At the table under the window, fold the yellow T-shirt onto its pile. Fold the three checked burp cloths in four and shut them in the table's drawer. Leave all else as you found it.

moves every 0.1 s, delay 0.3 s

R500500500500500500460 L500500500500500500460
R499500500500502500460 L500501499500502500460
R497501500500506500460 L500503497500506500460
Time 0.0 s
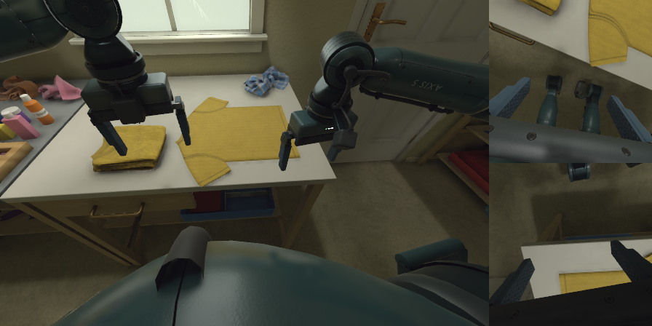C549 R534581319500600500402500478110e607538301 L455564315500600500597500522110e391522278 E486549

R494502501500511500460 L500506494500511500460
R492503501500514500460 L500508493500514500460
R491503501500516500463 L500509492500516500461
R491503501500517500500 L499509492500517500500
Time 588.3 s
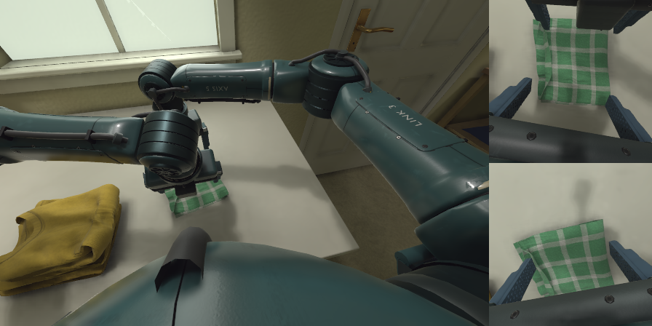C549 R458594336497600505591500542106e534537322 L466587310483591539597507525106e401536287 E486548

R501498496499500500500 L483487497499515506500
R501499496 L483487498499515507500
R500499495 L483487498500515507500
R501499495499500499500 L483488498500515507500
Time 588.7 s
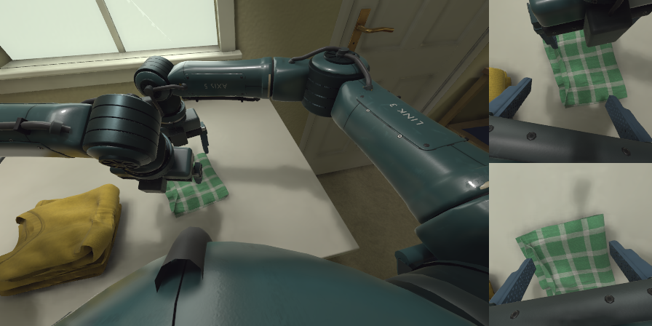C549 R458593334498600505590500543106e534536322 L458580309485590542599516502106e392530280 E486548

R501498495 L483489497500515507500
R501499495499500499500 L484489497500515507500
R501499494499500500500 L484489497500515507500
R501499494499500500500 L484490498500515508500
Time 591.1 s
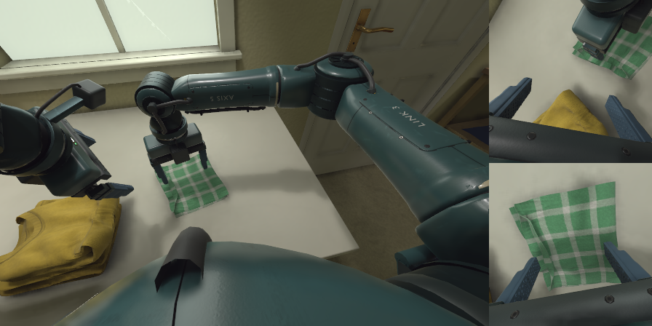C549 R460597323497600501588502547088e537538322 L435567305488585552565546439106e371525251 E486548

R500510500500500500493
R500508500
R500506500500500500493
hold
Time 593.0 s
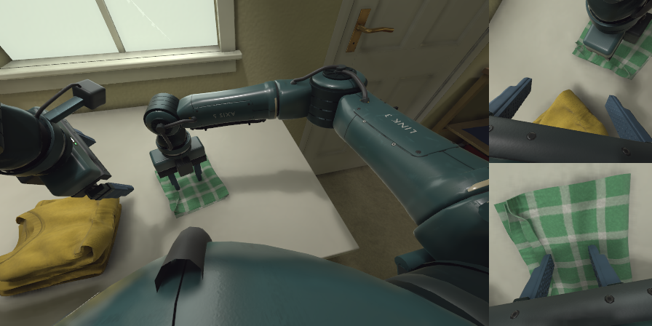C549 R460605323497600502587502549050e537543322 L435567305488585552565546439106e371525251 E486548

R494501497500500500540
R490501494500500500540
R489501494500500500540
R491501495
R493501496
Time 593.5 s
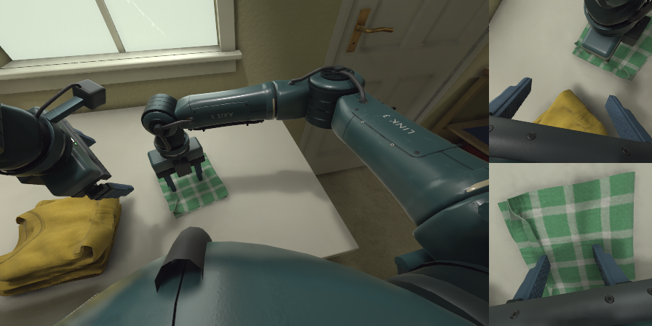C549 R458605322497600502587502549066e536543322 L435567305488585552565546439106e371525251 E486548

R494501497
hold
hold
hold
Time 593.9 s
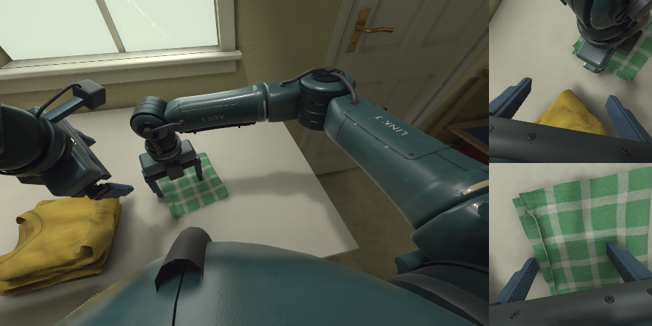C549 R455605320497600502587502549101e532543321 L435567305488585552565546439106e371525251 E486548

hold
R500493500500500500500
R500485500499501499500
R500479500
R502479502499501499500
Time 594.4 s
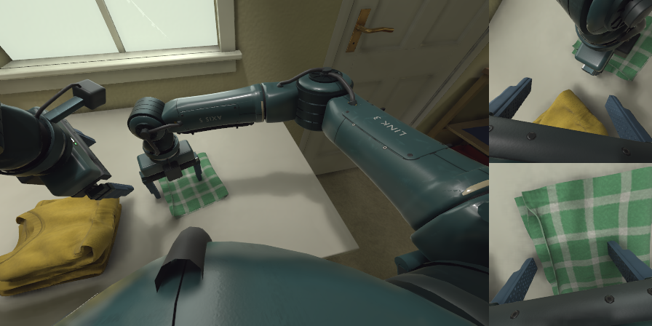C549 R454605320497600503587501549102e531543321 L435567305488585552565546439106e371525251 E486548

R507485504
R513490507499501500500
R520494510498500501500
R525496513
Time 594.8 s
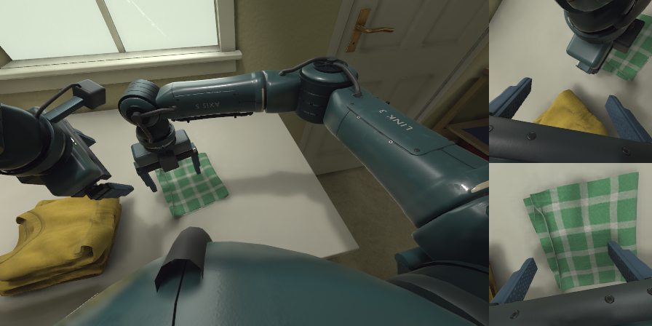C549 R455597320499600501588501548102e531539321 L435567305488585552565546439106e371525251 E486548

R527498513499500501500
R527499512499500501500
R522503510498500502500
R516507507498500502500
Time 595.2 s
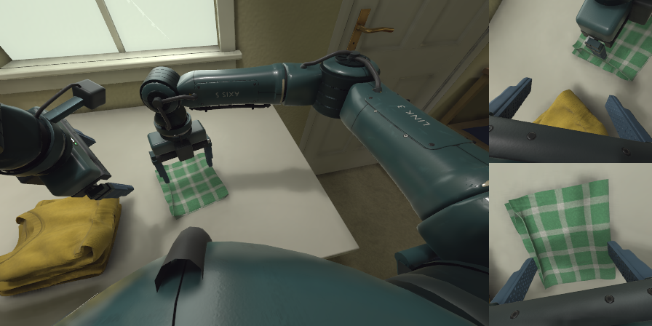C549 R464594324498600500588502547102e539538323 L435567305488585552565546439106e371525251 E486548

R511508504498500502500
R508507502
R504505501
hold
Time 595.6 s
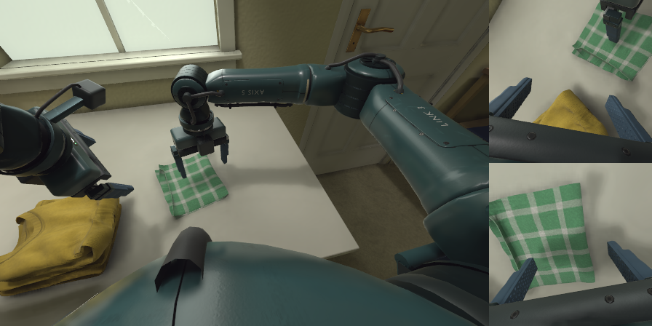C549 R472596328495600497588506547102e550539324 L435567305488585552565546439106e371525251 E486548

hold
hold
R499502500500500501493
R499504500
R500506500499500501493
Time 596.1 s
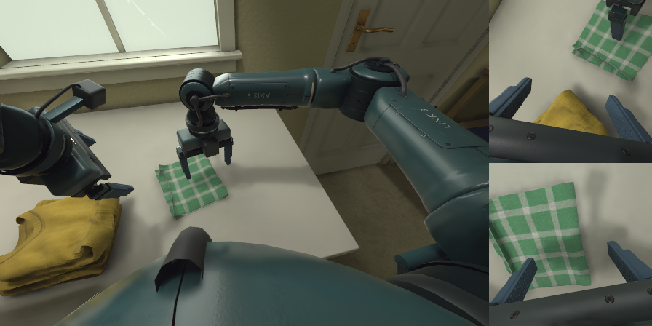C549 R474598329494600497588507547102e552541324 L435567305488585552565546439106e371525251 E486548

R500508500
R500509500500500501493
R500509499
R500508499500500500493
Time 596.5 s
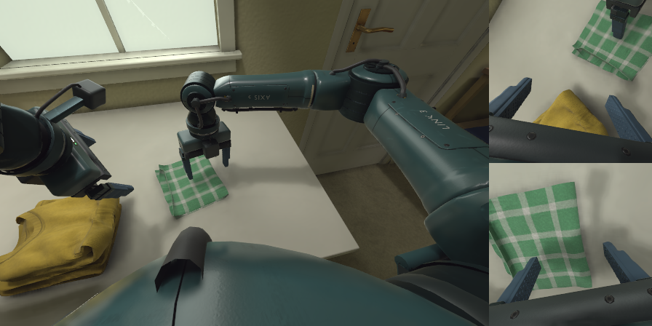C549 R473599329493600496588508547090e553542324 L435567305488585552565546439106e371525251 E486548

R500507500
R500506500500500500493
R500504500
R500502500500500500493
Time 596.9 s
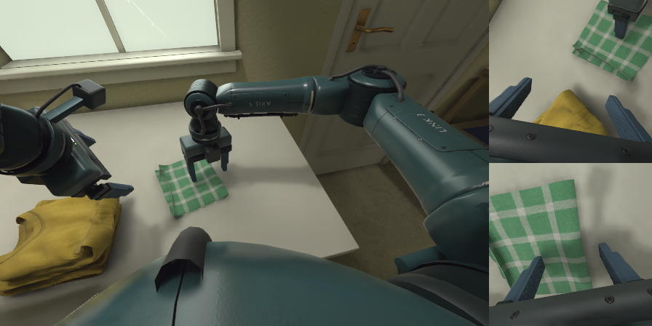C549 R473603328492600496588509547076e553544324 L435567305488585552565546439106e371525251 E486548

hold
R500500500500500500493
hold
R500499500500500500493
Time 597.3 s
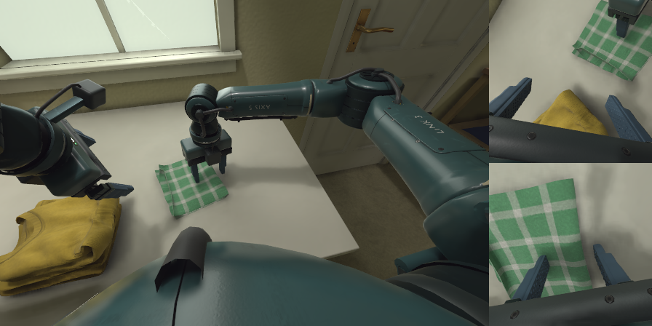C549 R473605328492600496588509547062e553545324 L435567305488585552565546439106e371525251 E486548

hold
R500500500500500500495
R499502500
R499503500
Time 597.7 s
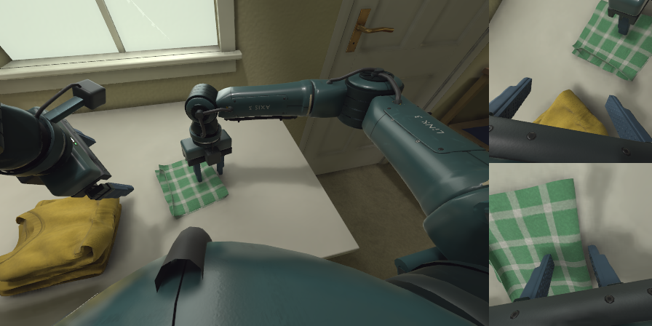C549 R473604328492600496588509547048e553545324 L435567305488585552565546439106e371525251 E486548

R500503500
R500503500
R500504500
hold
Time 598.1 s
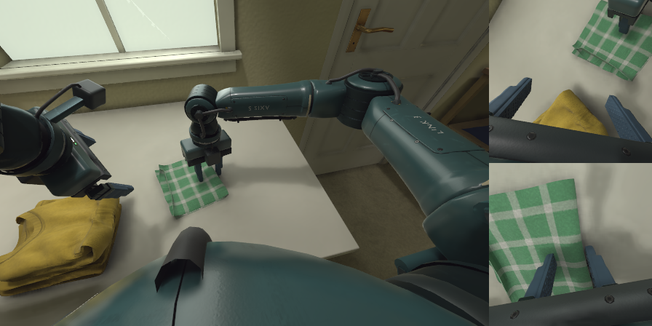C549 R473605328492600496588509547043e553545323 L435567305488585552565546439106e371525251 E486548

R500505500
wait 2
R500504500500500501493
hold
R499503499499500501493
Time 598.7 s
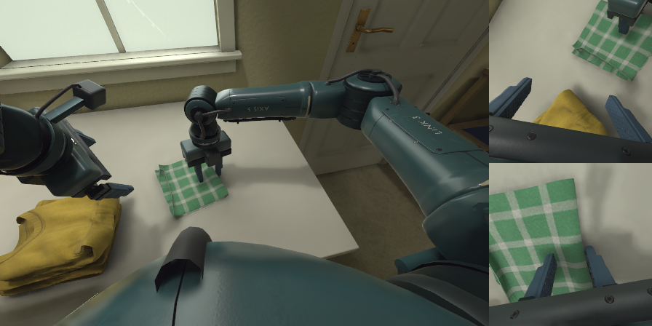C549 R473605329493600496588508547043e552545324 L435567305488585552565546439106e371525251 E486548

R498503498499500501493
R498503498499500501493
R499503499500500500493
R500503500500500500493
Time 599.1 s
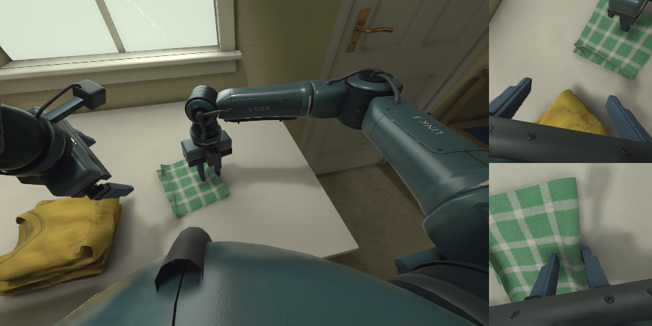C549 R473605329493600496588508547030e553545324 L435567305488585552565546439106e371525251 E486548

R501503500500500500493
R501503500500500500493
R501503500500500499493
R501504500500500499494
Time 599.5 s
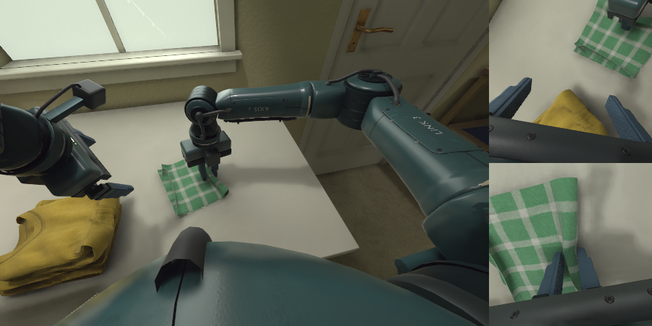C549 R473605329492600496588509547018e553545324 L435567305488585552565546439106e371525251 E486548

hold
hold
hold
R501503500500500499496
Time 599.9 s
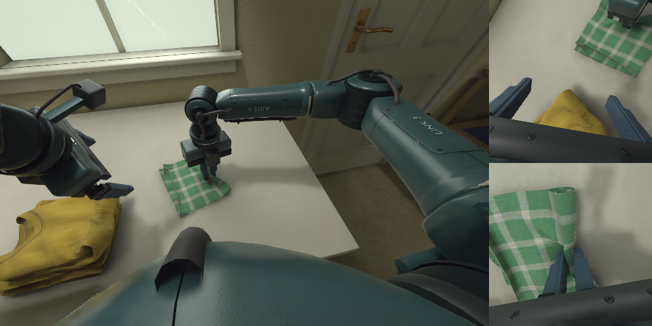C549 R473605328492600496588509547012e553545324 L435567305488585552565546439106e371525251 E486548

hold
hold
hold
hold
R501504500
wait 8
R500498500
R499491500500501499500
R496483499500502499496
R495477498501503498500
R495474498501503498497
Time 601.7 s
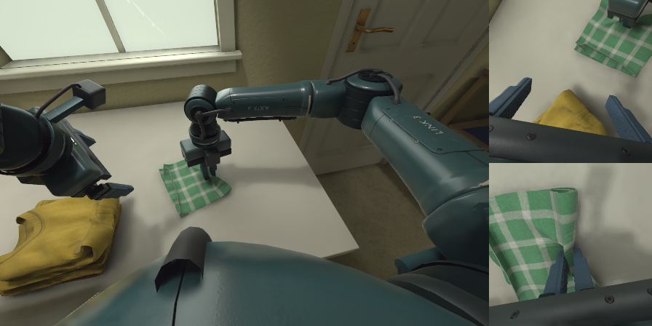C549 R473604328492600496588508547010e553545323 L435567305488585552565546439106e371525251 E486548

R495474497501503498497
R494475497500504498500
R494475497500504498497
R493475496501505498500
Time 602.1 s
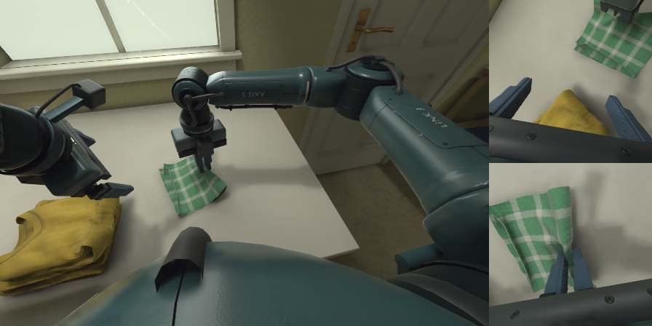C549 R471595327494600497590506543009e550540324 L435567305488585552565546439106e371525251 E486548

R493474495501505498500
R494475494501505497500
R496476496501505498500
R499476496502505499500
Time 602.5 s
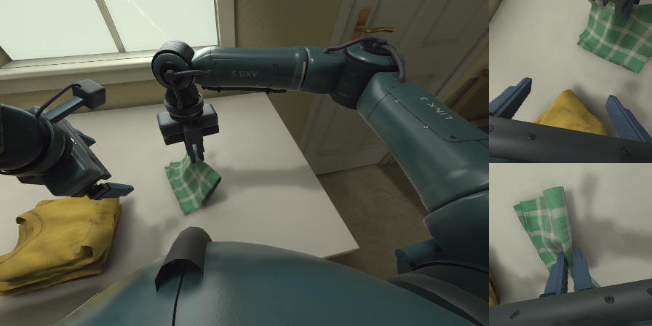C549 R468584326497600499593503537009e546534323 L435567305488585552565546439106e371525251 E486548

R503476497502505500500
R507477496502505500500
R510477496503505501500
R511480497503505501500
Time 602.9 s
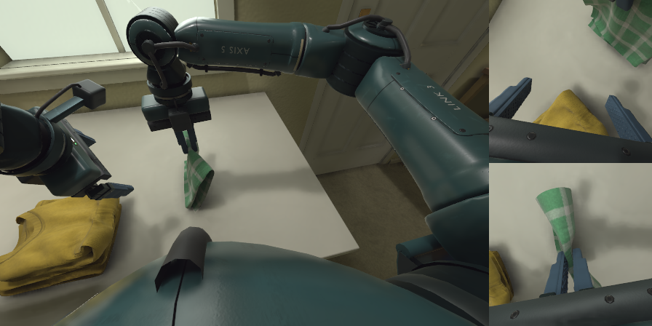C549 R467574324500600501595500531009e543528322 L435567305488585552565546439106e371525251 E486548

R511483497502504500500
R510487498501503500500
R507491499501502500500
R504496499501501500500
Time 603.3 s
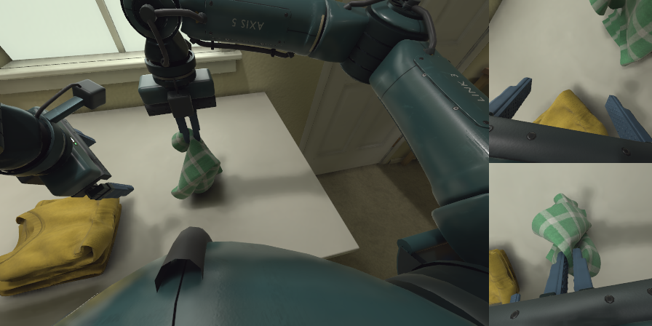C549 R472564322499600505597500523009e547522322 L435567305488585552565546439106e371525251 E486548

hold
R500500500
hold
hold
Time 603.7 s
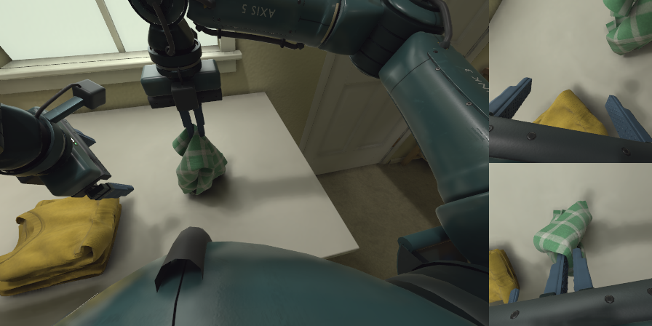C549 R474561321499600506598500521009e549520322 L435567305488585552565546439106e371525251 E486548

hold
hold
hold
hold
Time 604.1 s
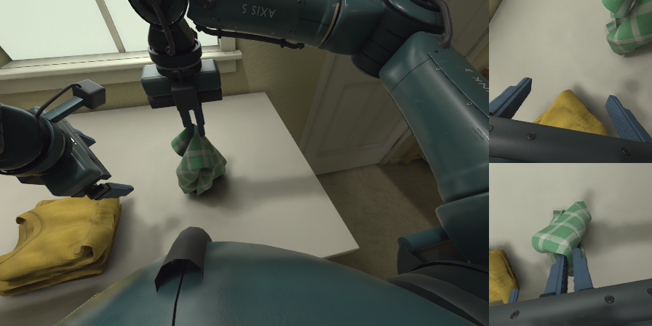C549 R474561322499600506598500521009e549520322 L435567305488585552565546439106e371525251 E486548

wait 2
B498501500
B493504500
B486508500
B478513500
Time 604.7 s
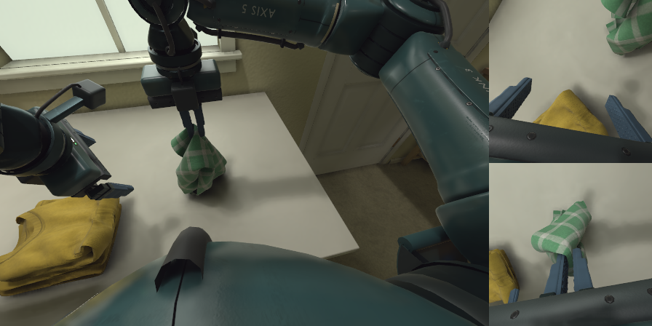C549 R474561322499600506598500521009e549520322 L435567305488585552565546439106e371525251 E486548

B471517500
B464521500
B458524500
B452527500
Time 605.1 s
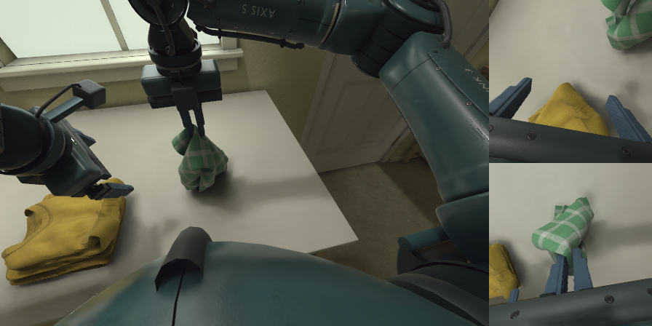C549 R474562321499600506598500522009e549520321 L435567305488585551565546439106e371525251 E486548

B448530499
B444532499
B441534500
B439535500
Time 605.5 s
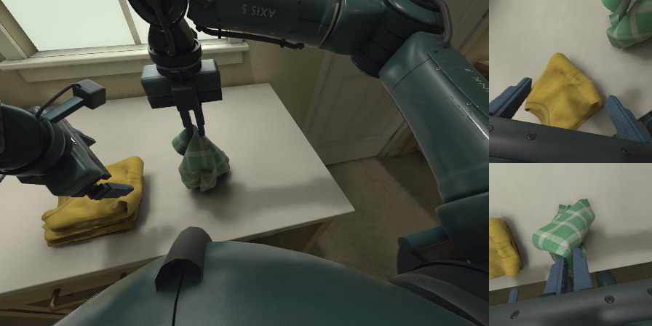C549 R474562322499600506598500521009e549520321 L435567305488585552565546439106e371525251 E486548

B438536500
B437536500
B438535500
B440534499
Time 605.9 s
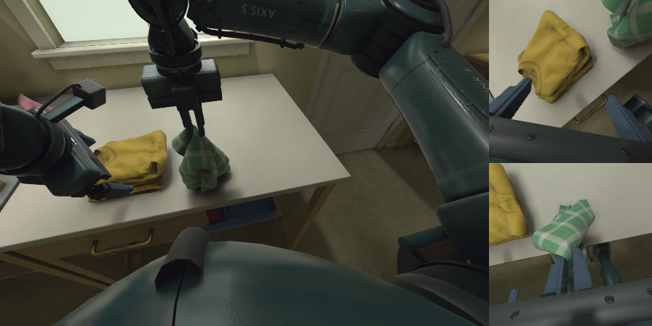C549 R474561322499600506598500521009e549520322 L435567305488585552565546439106e371525251 E486548

B444533499
B447531500
B451528500
B456525500
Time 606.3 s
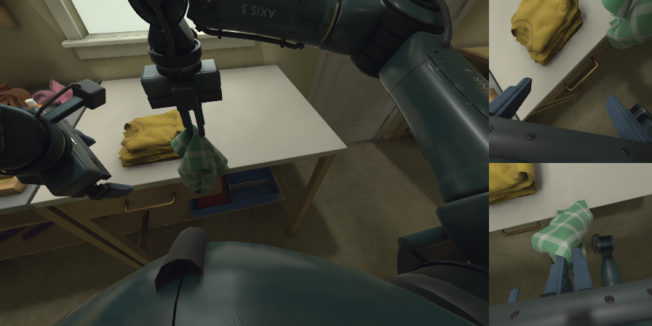C549 R474561322499600507598500521009e549520322 L435567305488585552565546439106e371525251 E486548

B462522500
B469518500
B476514500
B483510500
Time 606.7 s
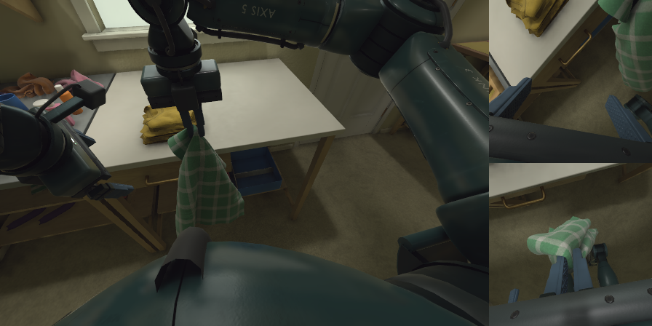C549 R474561322499600507598500521009e549520322 L435567305488585552565546439106e371525251 E486548

B490506500
hold
hold
hold
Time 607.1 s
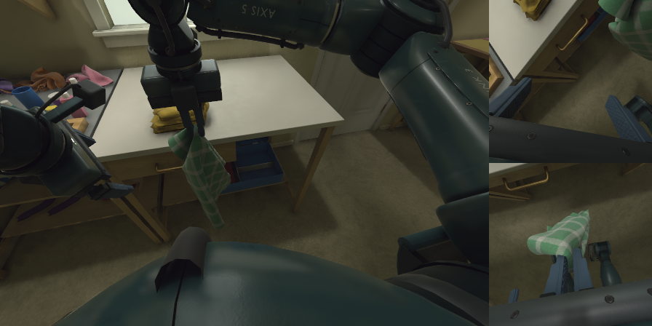C549 R474561322499600507598500521009e549520322 L435567305488585552565546439106e371525251 E486548

hold
hold
hold
hold
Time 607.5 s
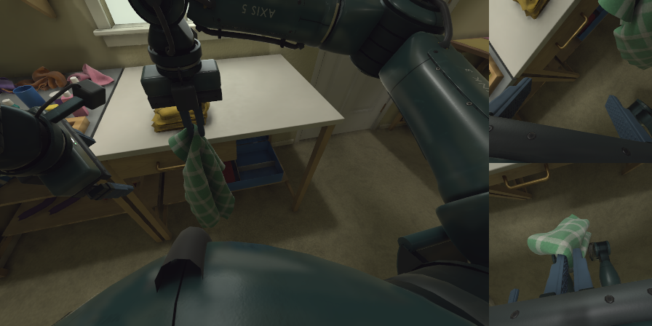C549 R474562322499600506598500521009e549520321 L435567305488585552565546439106e371525251 E486548

hold
R504500504 L501507504501502502493
R509500508 L502514509502505504500
R514500512 L502522515503508506493
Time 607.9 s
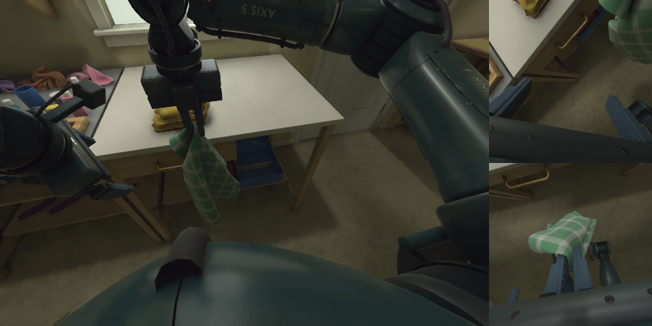C549 R474562322499600506598500521009e549520322 L435567305488585552565546439106e371525251 E486548

R517500514499500500500 L503527519504510508493
R518501515 L504528520504511509500
R518501514 L504528520504511509493
R517501513 L504528521504510508500
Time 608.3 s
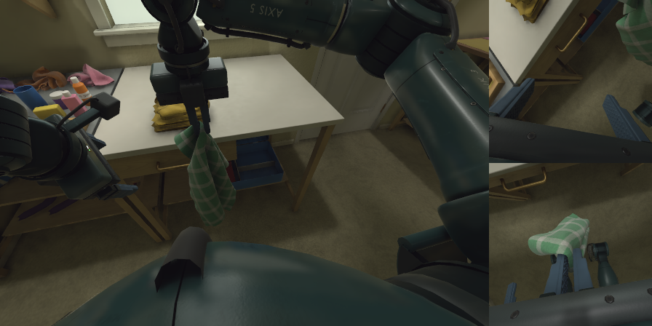C549 R477561324499600506598500521009e552521322 L436572309487583555558551436099e372527254 E486548

R516500512499500499500 L504527522503509507493
R516501511 L504527522502507506500e509510515
R515502510 L505527522502505505493e511509517
R515503509499500500500 L506526523502504504500
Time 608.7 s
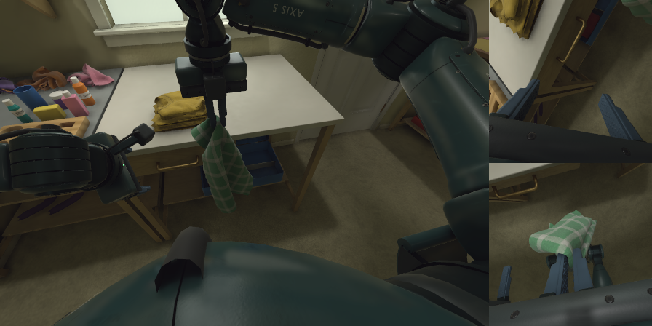C549 R485562330499600506598500522009e560522322 L437584318486578561541561432085e374534260 E486548

R515503509498500500500 L506526523502504504493
R515503509 L505525524502504504500
R514503508499500499500 L505525524501504504493
R514504508499500499500 L504525524501504504500
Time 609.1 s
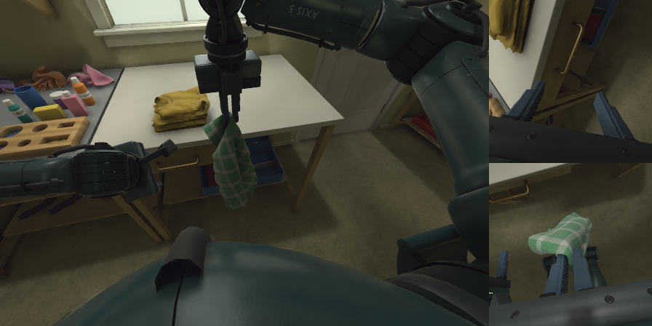C549 R491563335499600504598500522009e565523321 L439596327485575565530566431071e379538267 E486548

R514504508498500499500 L503525524502504504493
R515504509 L502525524502504504500
R515504509499500500500 L500525523501504503493
R515504508 L498522521e510508508
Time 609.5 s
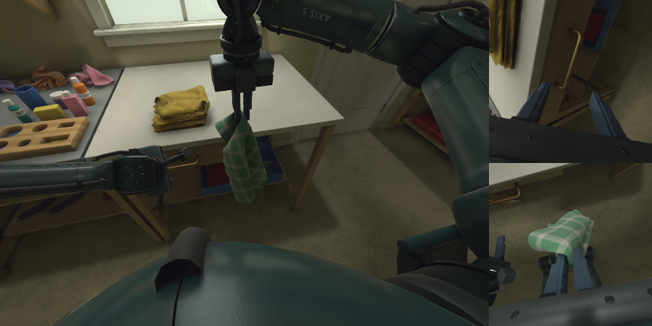C549 R497564338500600502598500522009e570525321 L442607338485573567522569431057e384544273 E486548

R513504507 L497519518500500500493e509507507
R510503506 L498514514e507506505
R507502504 L498511509500500500493
R504501502 L499505505
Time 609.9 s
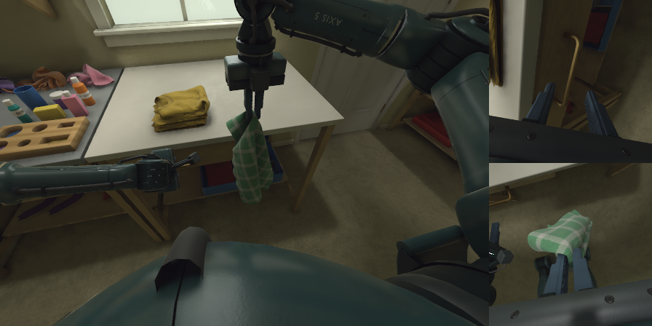C549 R504566342500600500598500522009e575527320 L442617348485571569515571431043e389549277 E486548

L500501502500500500497
hold
hold
hold
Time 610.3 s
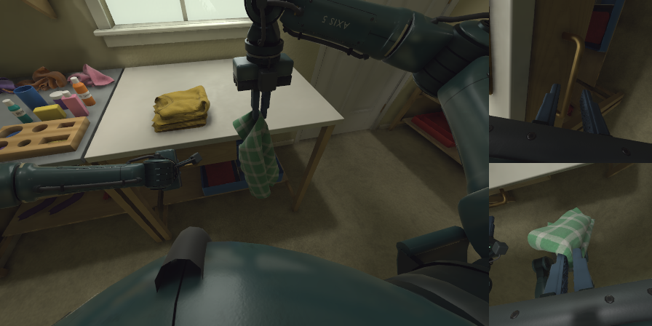C549 R507567344500600500598500522009e577527319 L441622352485571569515571431029e392551279 E486548

hold
hold
hold
hold
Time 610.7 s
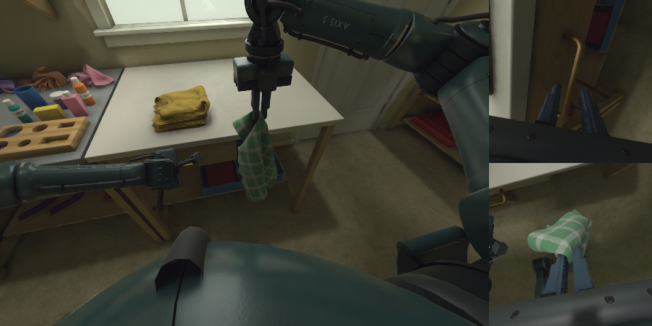C549 R507567344500600500598500522009e577527319 L441622352485571569515571431026e392551279 E486548

hold
hold
hold
hold
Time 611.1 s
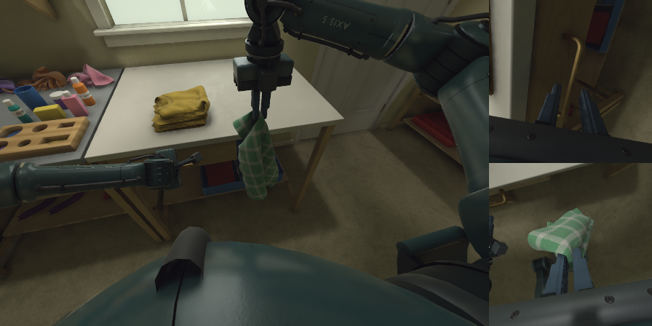C549 R507567344500600500598500522009e577527319 L441622352485571569515571431026e392551279 E486548

hold
hold
hold
hold
